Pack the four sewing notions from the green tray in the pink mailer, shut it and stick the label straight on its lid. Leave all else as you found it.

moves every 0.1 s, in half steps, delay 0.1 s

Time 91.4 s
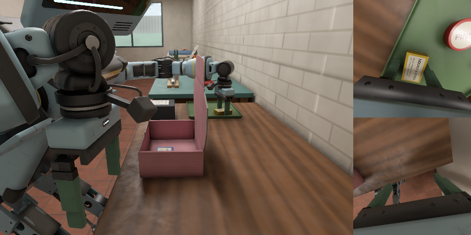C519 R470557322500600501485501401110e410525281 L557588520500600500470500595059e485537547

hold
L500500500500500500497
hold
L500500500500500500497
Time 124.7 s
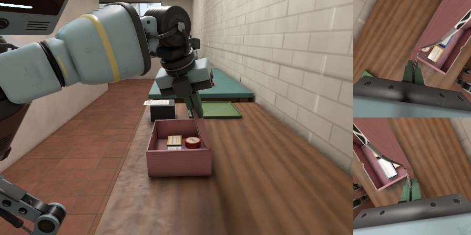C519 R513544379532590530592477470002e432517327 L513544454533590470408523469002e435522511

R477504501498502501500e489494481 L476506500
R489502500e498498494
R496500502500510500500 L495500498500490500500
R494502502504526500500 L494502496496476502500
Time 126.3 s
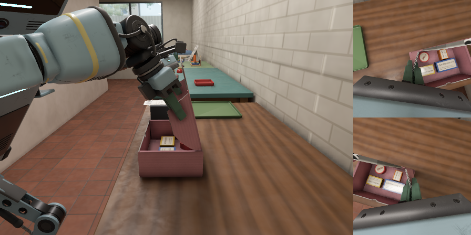C519 R504546383550585513540490409002e428514319 L504546450550585487460510409002e433523517

R495502513509534500500 L496502486492464501500
R497502514509534500500 L497502488492464501500
R497502514510534498500e506490519 L496502486491466500500
R496504515509534496500e506492519 L496504486492466497500
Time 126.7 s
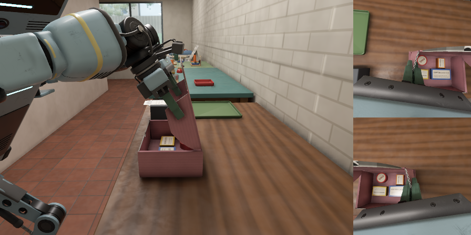C519 R503546385553585504514496401002e429513322 L504546448553585496486503401002e435523513

R489508514509528490500e502496504 L490508487493470488500e503498497
R481514511508520479500 L483514490493478479500
R475520509505510472500 L477520492496490471500
R474524505504502468500 L474524496499498468500
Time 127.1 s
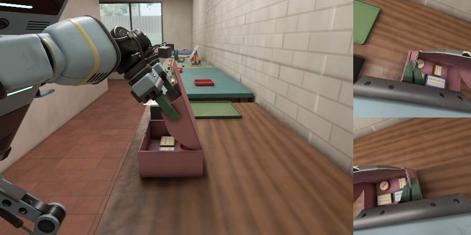C519 R500548387564577497494501400002e429511323 L501548446563577502506498400002e435523513

R473524503500492470500 L475526498504506468500
R476524500494484472500 L477526501509514470500
R483518501494484481500 L485520500509514481500
R492510501497490493500 L493510499506508493500
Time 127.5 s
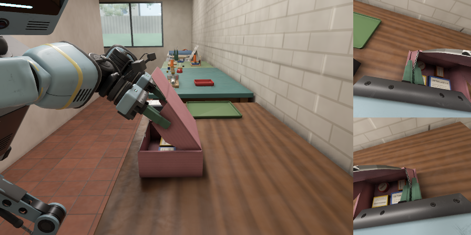C519 R496553386580560498499499400002e427516316 L496553446580560500500500400002e432529520

hold
R498502505
R498502505503496501518e497492497 L501504497501502502500
Re497492497
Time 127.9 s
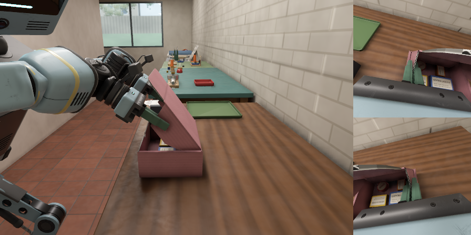C519 R495554386581558499501498400002e426517315 L495553447581558500499501400002e431530521

R499502503501498502500
hold
R502500499
R483486496
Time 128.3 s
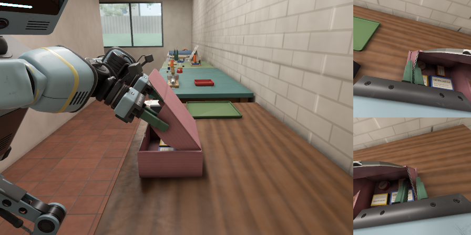C519 R495554387581559501502498400020e426516315 L495553447581558499498501400002e431530521

R455466496500500500508
R451462493500494496500
R469476489500482489500
R488490488500474485500
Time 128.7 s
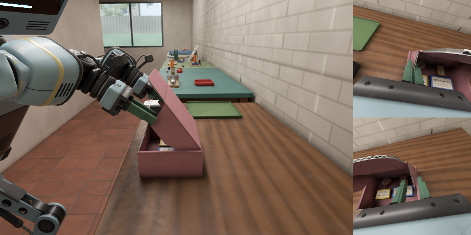C519 R487548386582557504506498400028e423513312 L495553446581558499498501400002e431530521

R498496486502470484500
R500498485501468482500
R500500485501468482500
R500498485501468482500e452518451
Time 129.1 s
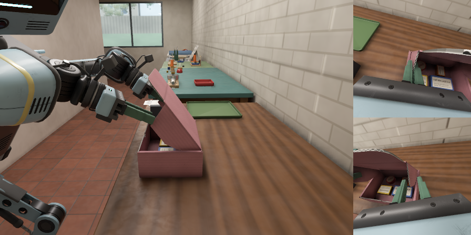C519 R486547383586546523528496404028e415518300 L495553446581558499498501400002e431530521

R500498485501468482500
R499496487501468482500
R500496489501470482500
R500492491501470482500
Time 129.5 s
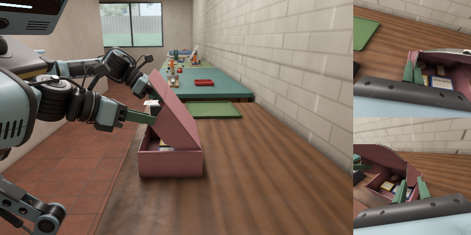C519 R486546380583534544549491413028e405523290 L495553446581558499498501400002e431530521

R501490493501468482500
R500488496501468482500
R501488497501468482500
R502486499501468482500
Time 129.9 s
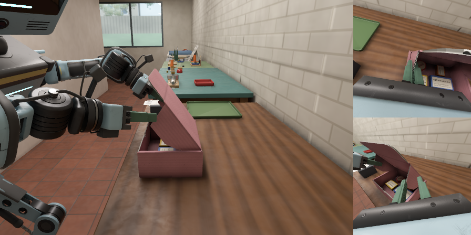C519 R486544378575523562566483427028e399525285 L495553446581558499498501400002e431530521

R501486502503468481500
R499484503503468481500
R500484504501468482500
R500482504501470482500
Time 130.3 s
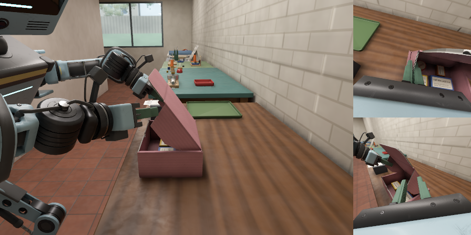C519 R486540379560513579579473444028e398522285 L495553446581558499498501400002e431530521

R501482506501470482500
R501480506500468485500
R501480508500468485500
R501480508501468482500
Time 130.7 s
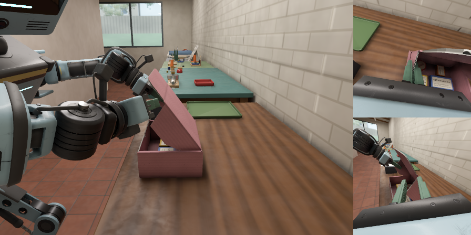C519 R486536380541506591585462464028e401518288 L495553446581558499498501400002e431530521

R501480508503468481500
R501480506501468482500
R501478506501470482500
R501478506501470482500
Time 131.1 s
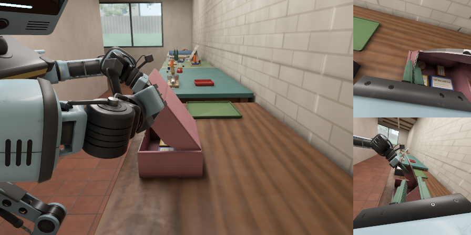C519 R487531382519502598585450484028e409517293 L495553446581558499498501400002e431530521

R502482506502468484500
R502486504502476488500
hold
R500498500501498497500
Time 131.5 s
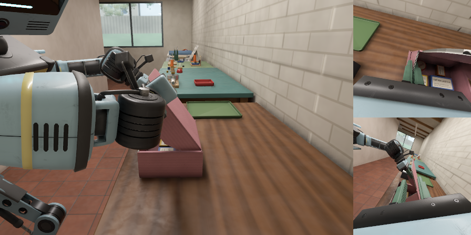C519 R487528383500500600581442500028e416517301 L495553446581558499498501400002e431530521

hold
R500500500
R500498511
R501496528499500498500
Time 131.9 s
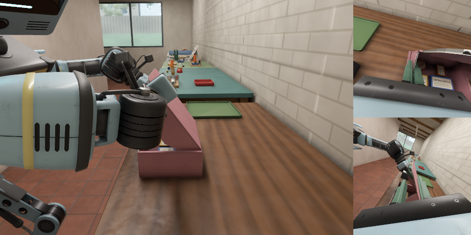C519 R487528383500500600581441500028e417518301 L495553446581558499498501400002e431530521

R500494541
R500494541501500497500
R500496530501502497500
hold
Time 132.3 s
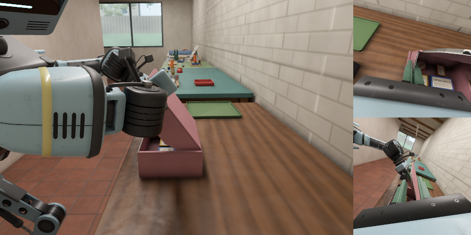C519 R487526391500500600580440500028e419517304 L495553446581558499498501400002e431530521

R501498502
R502500499500500500472
hold
hold
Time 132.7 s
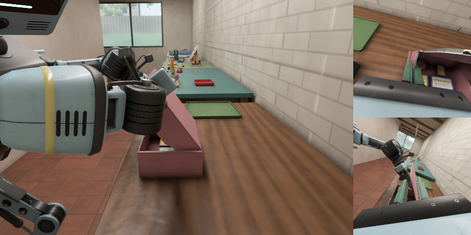C519 R487526392500500600579439500016e419517304 L495553446581558499498501400002e431530521

hold
hold
hold
L502504499501500502518
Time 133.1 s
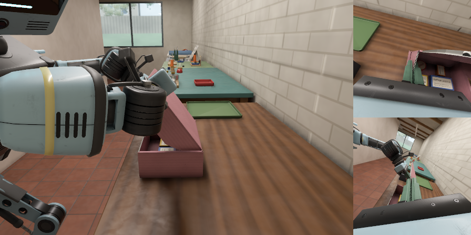C519 R487526392501499600579439499002e419517304 L495553446581558499498501400002e431530521

hold
hold
L500500500
L492494501
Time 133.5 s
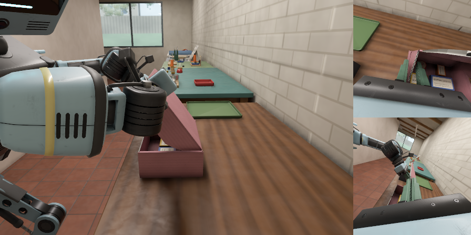C519 R487526392501499600579439499002e419517304 L496554446581559500498502400020e431530521

L463472505e493478509
L441456519501504502500e481468528
L455466552504512505500e461482561
R496502502498498496500 L481486582510518509540e444494581
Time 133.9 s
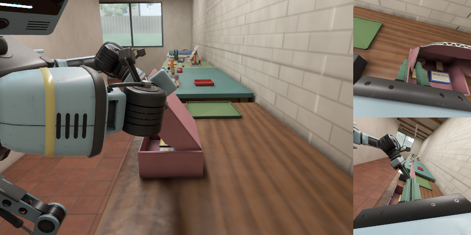C519 R487526392501499600579439499002e419517304 L487548449580560498496502400020e430526524

R494506501499498483500e497496497 L496488582513524514540e441490576
R487512501497498468500 L499476559513528514540
R487516499499500463500 L500466530515528515540
R487518499499500461500 L500464511515528515540
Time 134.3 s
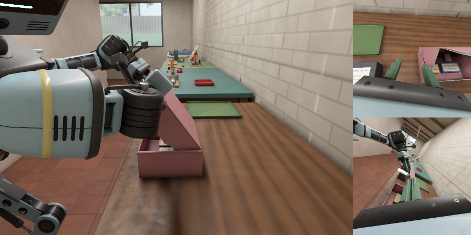C519 R485528392501499600569428499002e418518303 L486544464573568490477510403061e418524539

R488518498499498461500 L500460500515528515540
R488520498499500461500 L500458496515528515527
R487522499499500461500 L500458491515530515500
R487524499499500461500 L501464487515530515500
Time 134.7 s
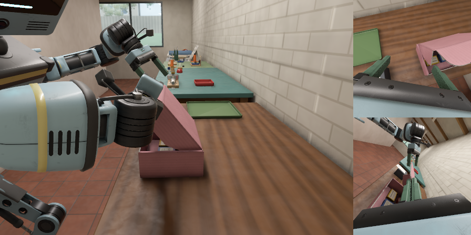C519 R482532392500499600546411499002e417522300 L485535464562577484455517412110e417519539

R488524498500500461500 L503472481515530515500
R489524500500500461500 L504480474515530515500
R491524500499500461500e495512493 L504488470515528515500e523478462
R491524500499500461500e495512493 L505494465515528513500e525478457
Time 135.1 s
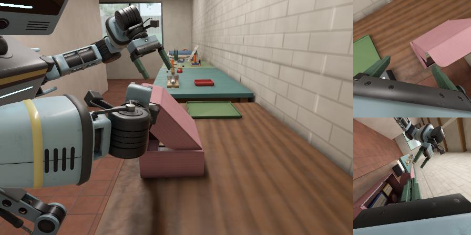C519 R479537392500499600519402500002e415527298 L486529459548586480434520427110e422514532

R492524501501500462500e495516493 L507502460515528513500e530482448
R494522501501500462500 L511508454515528515500e531486441
R496522500500500461500 L512516451515530515500
R496522500500502461500 L510520448515530515500
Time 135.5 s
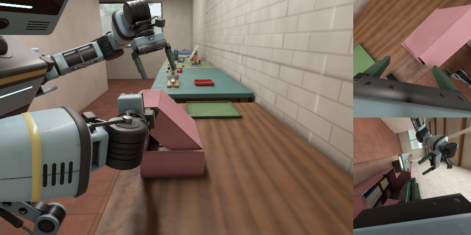C519 R478542392500500600491400500002e415530297 L488530450533593482418519446110e428510521

R496522500501500462500 L507522447515528515500
R498522501501500462500 L508520448515528513500
R498522501500500461500 L507522451515528513500
R500522500500500461500 L505524452515528515500
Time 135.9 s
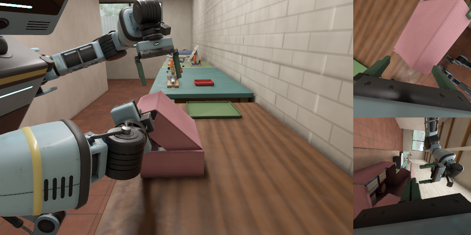C519 R477547392500500600463407500002e414535296 L489534439519597487406513467110e434509505

R502520499501500462500 L504528448515530515500
R502520499501500462500 L502530445513530514500
R502520499500500461500 L500532445513528514500
R504520500500500461500e502514504 L499530452514526511500
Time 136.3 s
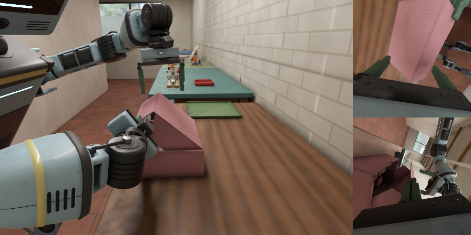C519 R477551392500500600439421500002e414540297 L490541427505600495401504490110e438510487

R504520500501500462500e502514504 L499518472509516507500
R504516500501500462500e499516503 L500506491
R506516499503500462500e502518506
R507518501503500462500 L501508502
